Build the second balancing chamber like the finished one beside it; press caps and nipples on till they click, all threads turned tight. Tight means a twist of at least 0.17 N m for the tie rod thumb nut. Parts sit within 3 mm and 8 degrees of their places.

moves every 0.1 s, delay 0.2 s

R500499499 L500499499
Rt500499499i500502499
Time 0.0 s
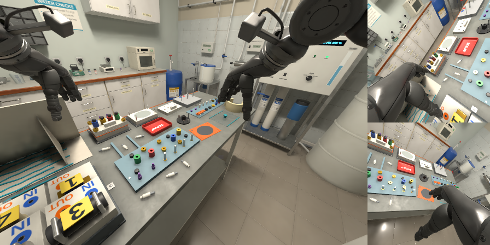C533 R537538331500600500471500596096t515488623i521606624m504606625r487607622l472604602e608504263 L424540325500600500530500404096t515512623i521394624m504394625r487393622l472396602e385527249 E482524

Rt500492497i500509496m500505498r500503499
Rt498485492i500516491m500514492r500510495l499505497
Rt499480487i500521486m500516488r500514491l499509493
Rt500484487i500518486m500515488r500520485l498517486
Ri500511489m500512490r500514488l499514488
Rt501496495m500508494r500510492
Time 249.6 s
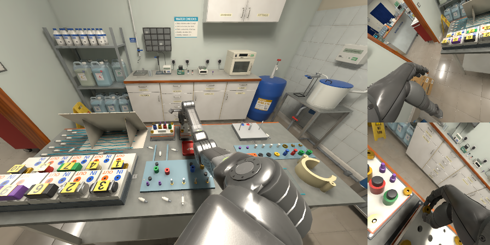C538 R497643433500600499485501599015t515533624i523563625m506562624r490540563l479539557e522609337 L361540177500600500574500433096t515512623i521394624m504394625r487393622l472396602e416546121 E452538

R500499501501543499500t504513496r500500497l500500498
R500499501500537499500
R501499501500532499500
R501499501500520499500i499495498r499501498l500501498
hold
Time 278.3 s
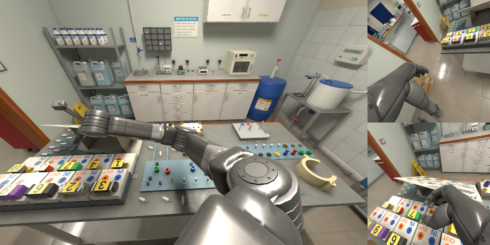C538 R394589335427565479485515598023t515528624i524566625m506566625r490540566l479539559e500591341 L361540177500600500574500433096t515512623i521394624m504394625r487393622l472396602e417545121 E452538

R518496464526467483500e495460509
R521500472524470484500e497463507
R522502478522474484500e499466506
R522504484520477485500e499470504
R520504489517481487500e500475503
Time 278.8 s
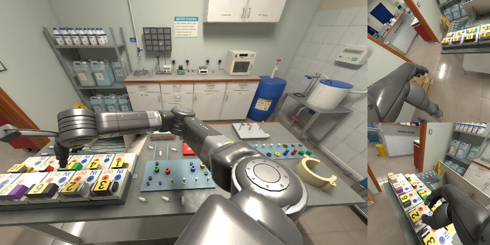C538 R402587310464590477435494576023t515528624i524566625m506566625r490540566l479539559e498571346 L361540177500600500574500433096t515512623i521394624m504394625r487393622l472396602e417545121 E452538

R518505493514484489500e499479501
R515504496511487491500e500482501 Le502499499
R513503498508490493500e499487499
R509500499506493495500e500490500
R506501500503496497500e500494500
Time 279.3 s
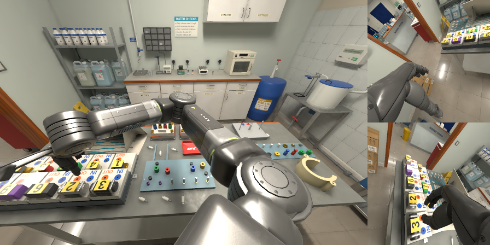C538 R413590305490599497412493548023t515528624i524566625m506566625r490540566l479539559e498559348 L361540177500600500574500433096t515512623i521394624m504394625r487393622l472396602e417545121 E452538

hold
hold
hold
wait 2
B497496495
B490487481
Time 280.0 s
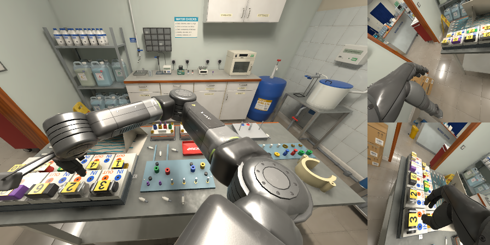C538 R416591304495600502409495541023t515528624i524566625m506566625r490540566l479539559e498556348 L361541177500600500574500433096t515512623i521394624m504394625r487393622l472396602e417545121 E452538

B480475463
B471465448
B466459441
B467460442
B471465449
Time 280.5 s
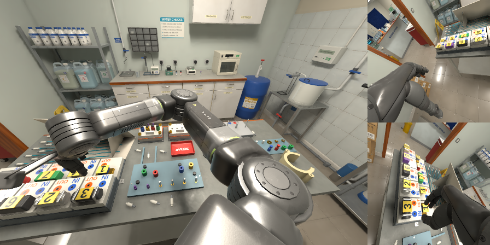C537 R418592305496600502409495541023t515528624i524566625m506566625r490540566l479539559e503557349 L363542178501600500574499433096t515512623i521394624m504394625r487393622l472396602e421545122 E452538

B479474463
B489487480
hold
hold
hold
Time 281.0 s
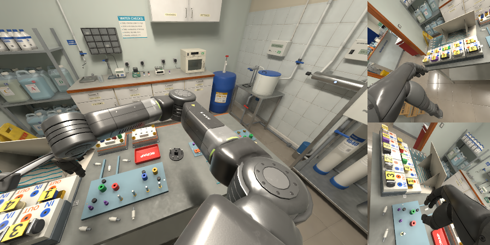C538 R414591304494600502409494541023t515528624i524566625m506566625r490540566l479539559e494556347 L360539177500600500574500433096t515512623i521394624m504394625r487393622l472396602e414545120 E452538

hold
hold
hold
hold
hold
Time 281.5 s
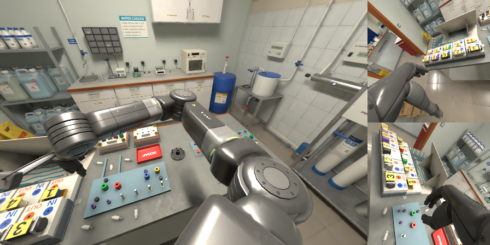C538 R416591305495600502409495541023t515528624i524566625m506566625r490540566l479539559e499557348 L362541178500600500574500433096t515512623i521394624m504394625r487393622l472396602e418545121 E452538

hold
hold
hold
R502503502e498511499 L502502502e500503500
R502509501e496525498 L502508502e501509500
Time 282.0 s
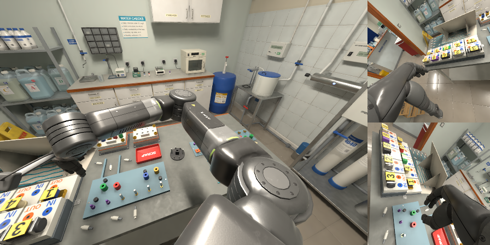C538 R416591304495600502409495541023t515528624i524566625m506566625r490540566l479539559e498556348 L361541177501600500574500433096t515512623i521394624m504394625r487393622l472396602e418545121 E452538

R501517500e495535498 L501516501e501516500
R500522500e495539498 L500522500e502520499
R500525500e495539498 L500525501e505520498
R500525501e496537498 L501524501e504520499
R501523501e496533499 L501521502e502520500
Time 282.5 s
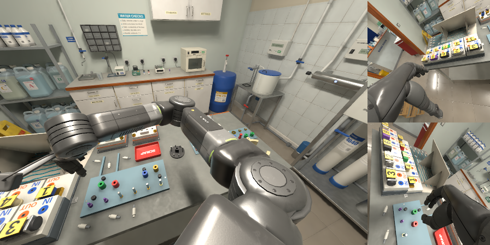C538 R416592304495600502409495541023t515528624i524566625m506566625r490540566l479539559e497564347 L362541177500600500574500433096t515512623i521394624m504394625r487393622l472396602e418545120 E452538

R501521502e495531499 L501520502e500520501
R500521501e495531499 L500520502e500521501
R500520501e495529499 L500519501e500519501
R500518501e495527500 L500518501e501518501
R501519501e494528500 L501518501e500519502
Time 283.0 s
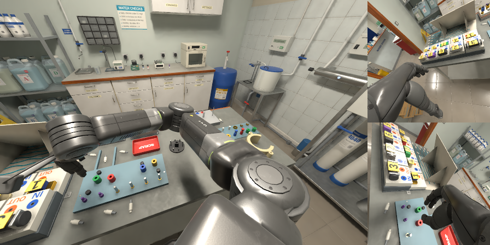C538 R418593302495600502409495541023t515528624i524566625m506566625r490540566l479539559e497570345 L363542176500600500574500433096t515512623i521394624m504394625r487393622l472396602e421544118 E452538

R501520501e493530500 L501519501e499521502
R500521501e493531499 L501519501e500521502
R500519501499500499500e492530499 L500519501e500519502
R501519501e492530499 L501519501e501519502
R501519501500500500500e492532499 L501519501e501520502
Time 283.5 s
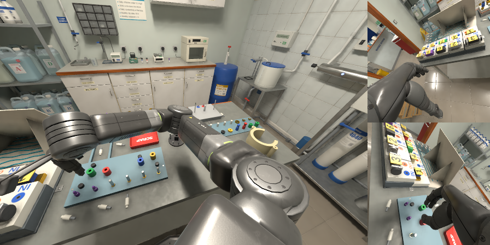C540 R420593300495600502409495541023t515528624i524566625m506566625r490540566l479539559e497574342 L366541173500600500574500433096t515512623i521394624m504394625r487393622l472396602e425543116 E452538

R501517500e490531498 L501516501e500519503
R501511500e488527498 L502511500e498517504
Re491518497 Le499510502
hold
hold
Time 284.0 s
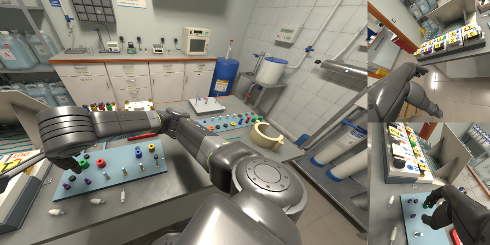C541 R425590296495600502409495542023t515528624i524566625m506566625r490540566l479539559e497578338 L370539170500600500574500433096t515512623i521394624m504394625r487393622l472396602e429542114 E452538

hold
hold
hold
hold
Re502488506 L501499501
Re505477510
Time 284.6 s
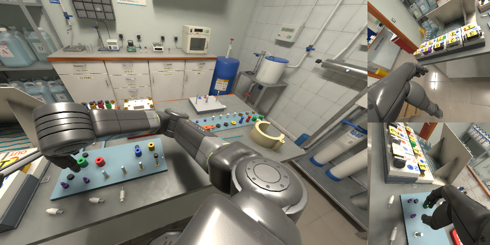C541 R425589296495600502409495541023t515528624i524566625m506566625r490540566l479539559e497579337 L371538169500600500574500433096t515512623i521394624m504394625r487393622l472396602e429541114 E452538

R501499501500500501500e507472511
Re504481506
R501500500500500500500
hold
hold
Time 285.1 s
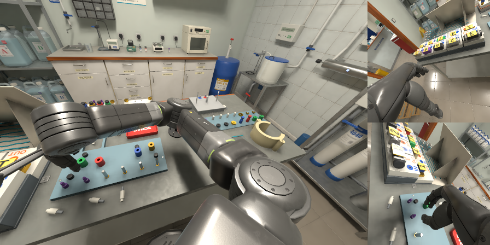C541 R425589296495600502409494542023t515528624i524566625m506566625r490540566l479539559e499570341 L371538169500600500574500433096t515512623i521394624m504394625r487393622l472396602e429541114 E452538

hold
R501501501
R500508502
R499517502
R499526502
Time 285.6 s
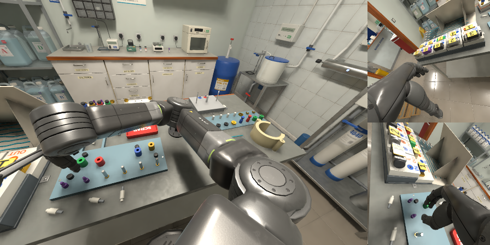C541 R425589296495600502409495542023t515528624i524566625m506566625r490540566l479539559e499570341 L371538169500600500574500433096t515512623i521394624m504394625r487393622l472396602e429541114 E452538

R500530501
R501527500
R501519500
R500510501
hold
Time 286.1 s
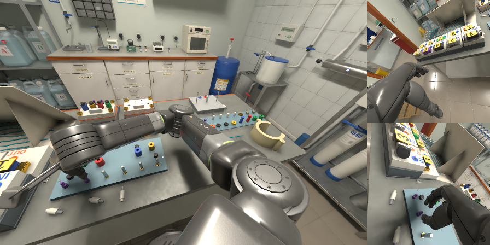C541 R425602296495600502409495542023t515528624i524566625m506566625r490540566l479539559e502577341 L371538169500600500574500433096t515512623i521394624m504394625r487393622l472396602e429541114 E452538

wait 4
R501499501
hold
R501499501
hold
hold
R501507501
R501514501t500503500i500498500m500497500
R501516501t500505500i500496500m500495500
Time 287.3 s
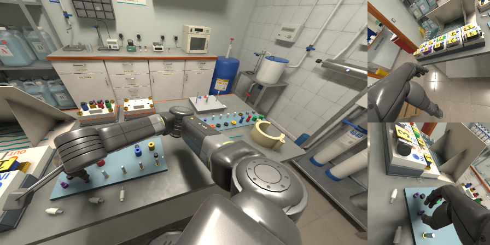C541 R425604296495600502409495542023t515528624i524566625m506566625r490540566l479539559e503578341 L371538169500600500574500433096t515512623i521394624m504394625r487393622l472396602e429541114 E452538

R501513501t500505500m500495500e503503499
R501508501t500504500i500496500m500495500
Rt500504500i500496500m500495500
Rt500504500i500496500m500495500
Rt500504500i500496500m500495500
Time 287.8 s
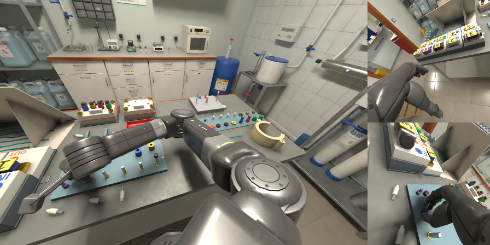C541 R425610296495600502409494542013t515533624i524562625m506560625r490540566l479539559e505581341 L371538169500600500574500433096t515512623i521394624m504394625r487393622l472396602e429541114 E452538

Rt500504500i500496500m500495500
Ri500496500m500495500
Rt499500500i500495500m500499499
R500494500t500503499i499499500m500498499
R500485500t500508497i499499499m500496498r500500499l500500499
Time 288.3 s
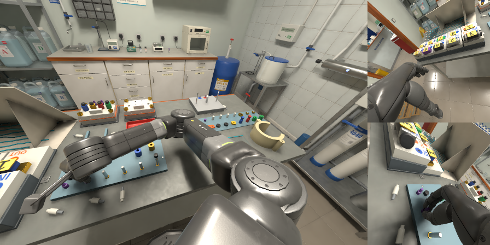C541 R425611296495600502409495542004t515537625i524556625m507554626r490540566l479539559e505582341 L371538169500600500574500433096t515512623i521394624m504394625r487393622l472396602e429541114 E452538

R501473503t501509497r500500497l500500497
R501463506i499498499
R503458515t500506498i499496498r500500497
R504459526500501500500t500505499r500500497l501501498
R506466537500502500500l501501498
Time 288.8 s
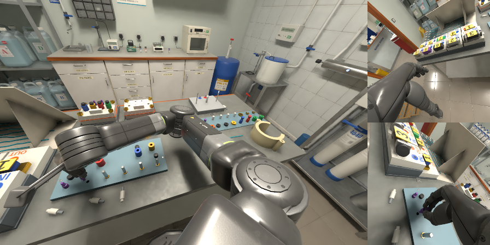C541 R425601297495600502409495542001t516539624i524557626m507553626r491540563l479539557e503577341 L371538169500600500574500433096t515512623i521394624m504394625r487393622l472396602e429541114 E452538

R507478545500502501500
R508489551501502501500i499497499r499501498l500501498e532493513
R509496554501503501500e533496511
R509498553500503501500t501507498e530499508
R509500553500503501500t500506498r500501499e529500506
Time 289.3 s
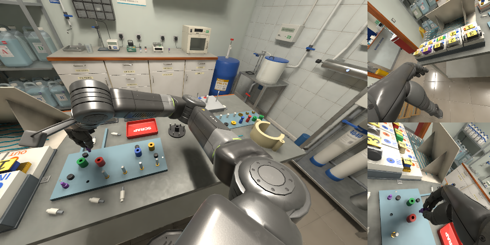C541 R428586317494600503410494544001t515538625i524556625m507552626r490540560l479540554e513569347 L371538169500600500574500433096t515512623i521394624m504394625r487393622l472396602e429541114 E452538

R509500553501502501500t500507498
R509500553501502501500i500496499r500501499l500500499
R508500553501502501500t501508497i499495499m499497498r500501499
R508500553501503501500r500501498l500500498
R508499553t501508497m499496498
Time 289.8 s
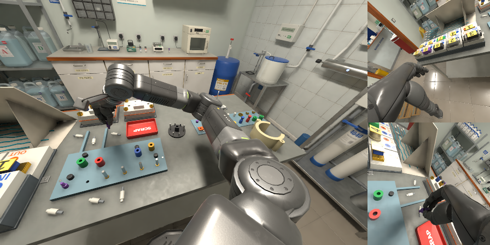C541 R432586344493600504413492548001t515538624i524557625m507552626r490541558l479541553e528569350 L371538169500600500574500433096t515512623i521394624m504394625r487393622l472396602e429541113 E452538

R509500554500502501500i499494498m500497499l500501499
R509500553500502501500r500501499
R509500552501503501500
R509500552501503501500
R508499553501503501500e497493501
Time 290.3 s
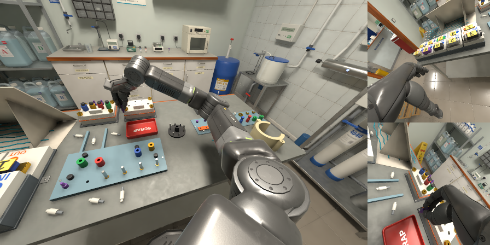C541 R436586371492600504415491551000t515539624i524557626m506551625r490543556l478542551e534569350 L371538169500600500574500433096t515512623i521394624m504394625r487393622l472396602e429541113 E452538

R508499553501502501500
R508499552501502501500
R508505550501502501500
R507512544501503501500
R506519534501502501500
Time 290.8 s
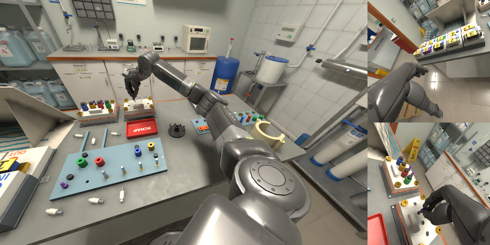C541 R441586399491599506417490555000t515539624i524557626m506551625r490543556l478542551e531566350 L371538169500600500574500433096t515512623i521394624m504394625r487393622l472396602e429541113 E452538

R503522518
R501519507
Rt500506499m500499500
R501501500t500504499m500500501r500500501
Rt500505499m500499500r500499501l501499501
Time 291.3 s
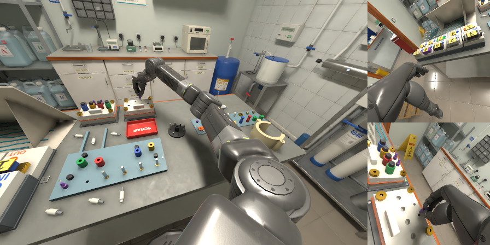C541 R443595413490599506418488556000t515539624i524557626m506551625r490543556l478542551e526568350 L371538169500600500574500433096t515512623i521394624m504394625r487393622l472396602e429541113 E452538

Ri499495498m500499499r500499502
hold
hold
R501499499504500497500
R502499498507500495500
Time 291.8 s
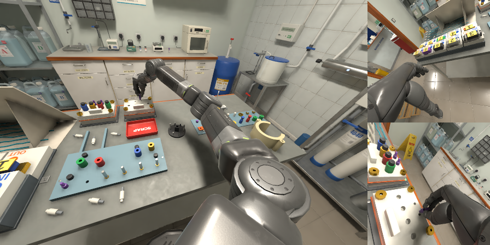C541 R443595413490599507418488556000t514538625i524555625m506552625r490542558l479541552e527568350 L371538169500600500574500433096t515512623i521394624m504394625r487393622l472396602e429541113 E452538

R502499498508500494500
R501499498507500495500
hold
Rt502506498l500500501
hold
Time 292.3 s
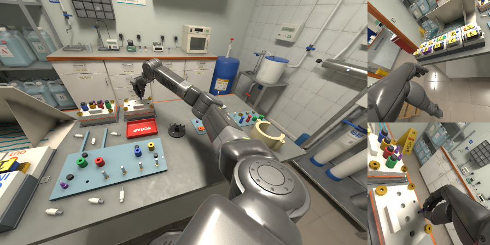C541 R444595413498599517417488555000t514539625i524555625m506552625r490542558l479541552e528568350 L371538169500600500574500433096t515512623i521394624m504394625r487393622l472396602e429541113 E452538

hold
R502501500
R502502499
R502502500
R501502500
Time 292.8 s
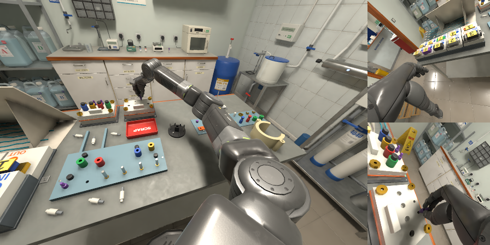C541 R444595413498598518417488555000t515539624i524556625m506552625r490542558l478541553e528568350 L371538169500600500574500433096t515512623i521394624m504394625r487393622l472396602e429541113 E452538

R501503500
R500504500
hold
hold
hold
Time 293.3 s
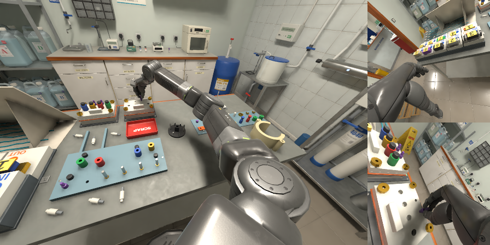C541 R444597413498598518417488555000t515539624i524556625m506552625r490542558l478541553e529569350 L371538169500600500574500433096t515512623i521394624m504394625r487393622l472396602e429541113 E452538

R501504500
R501510501
R501514501
R501514501
R501519502t503507498
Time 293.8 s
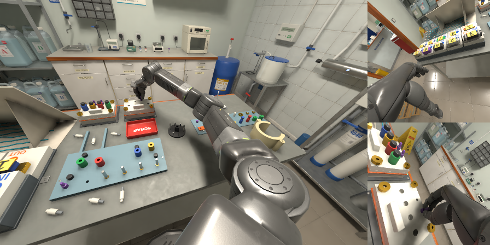C541 R444599413498598518417488555000t515539624i524556625m506552625r490542558l478541553e529570350 L371538169500600500574500433096t515512623i521394624m504394625r487393622l472396602e429541113 E452538

R501523503
R501524503t501507498i499497499m500497499
hold
hold
Rt502507498
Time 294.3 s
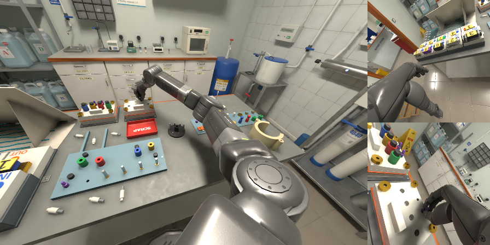C541 R443600415496598519418485555000t514539624i524555625m506551624r490542558l478541553e528571351 L370538169500600500574500433096t515512623i521394624m504394625r487393622l472396602e428542115 E452538

hold
R502517502
R502507501e502495502
R501500501e502493501
R501495500
R501493500
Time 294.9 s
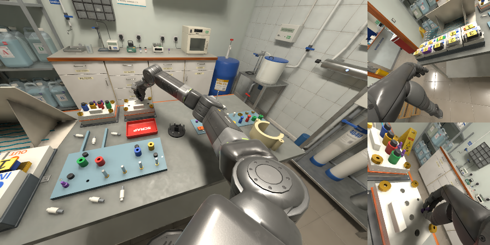C541 R443600414497598519417487555000t514539624i524556625m506551625r490542558l478541553e528570351 L370538169500600500574500433096t515512623i521394624m504394625r487393622l472396602e428541114 E452538

R501494500
Rt501508498i499495499r499500499l500500499 L501499499
Rr499501498
Ri498494498l500501498
Rt501508498i498493498m500497499
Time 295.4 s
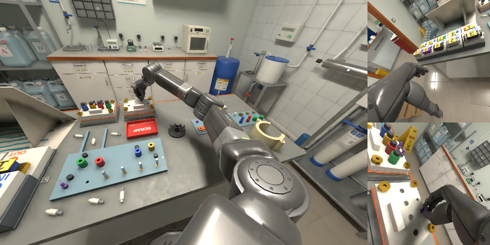C541 R444599413498598518417489555000t515539624i524557625m506550625r490542558l478541553e529569350 L371538169500600500574500433096t515512623i521394624m504394625r487393622l472396602e429541113 E452538

R501499500
R501500500t500507498i499495498m500498499
R501501500t500502499i500499499m500500499
Rt500499500i500501500m500501500
Rt500499500i500502500m500502500
Rt500498500i499502500m500503500
Rt500497500i500502500m500503500
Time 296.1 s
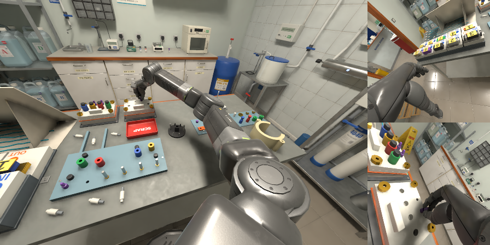C541 R444599413498598518417488555001t515538625i524557626m507550625r490543556l478542551e529569350 L371538169500600500574500433096t515512623i521394624m504394625r487393622l472396602e429541113 E452538

Rt500494500i500505500m500509501r500499502l500499501
Rt500493500i500507500m500513501r500500503l501498503
Ri500504500r500498505l501498506
Ri500501500m500505500r500499503l500499504
Rt501499500r500500502l500500502
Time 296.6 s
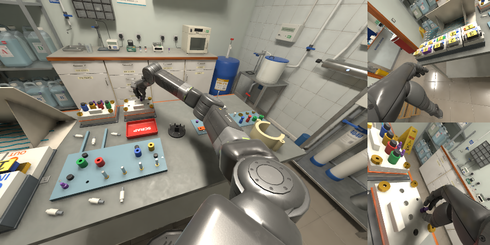C541 R444599413498598518417488555016t514532625i524564626m507562625r490542559l478540553e529569350 L371538169500600500574500433096t515512623i521394624m504394625r487393622l472396602e429541113 E452538

Rm500499500r500498503l500500502
Rr500498504
hold
R501497500r500500502l501500501
R500484497r500501501l501500501
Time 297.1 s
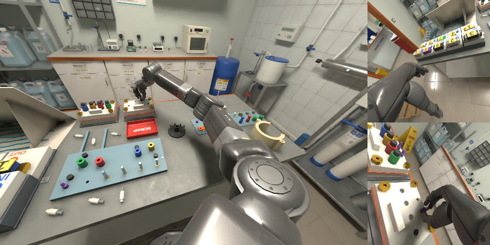C541 R444599413498598518417488555019t515530625i524564626m507564625r490539564l478540558e529569350 L371538169500600500574500433096t515512623i521394624m504394625r487393622l472396602e429541113 E452538

R498472492t500498500i500502500m500502500
R494473475499498500500
R490483458498495499500t500498500l500499501
R487492450498493499500
R486497448498493500500
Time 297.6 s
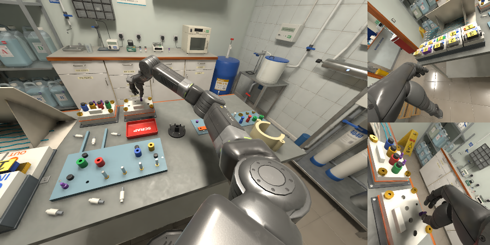C541 R442590406498599517416489553022t515529625i524565626m507565625r490540566l479540559e529567350 L371538169500600500574500433096t515512623i521394624m504394625r487393622l472396602e429541113 E452538

R487500447498493500500
R487500447497493500500e500501500
R486500446497493500500
R486500446497493500500
R486500447498494499500
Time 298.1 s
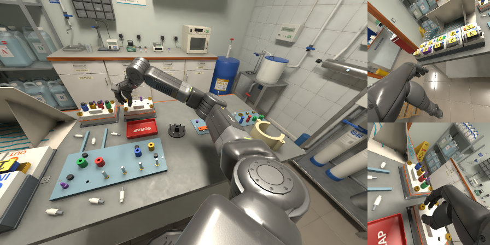C541 R434589378496599513410491543023t515528625i524566626m507565625r490540566l478539560e532568350 L371538169500600500574500433096t515512623i521394624m504394625r487393622l472396602e429541113 E452538

R486499448498494499500
R485499446497493500500
R486499447497493500500e481501497
R486500447498493500500e480499497
R486499447498493500500
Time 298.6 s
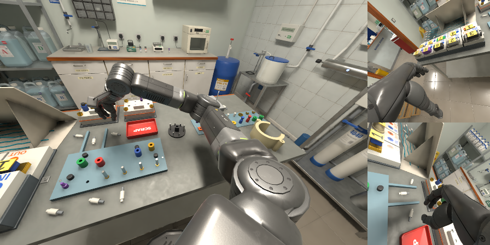C541 R426589349495599509406493532023t515528625i524566626m507565625r490540566l478539560e526570349 L371538169500600500574500433096t515512623i521394624m504394625r487393622l472396602e429541113 E452538

R486499447497493500500
R486499447497493500500
R487500448498494500500
R486500447498494500500
R486501446497493500500
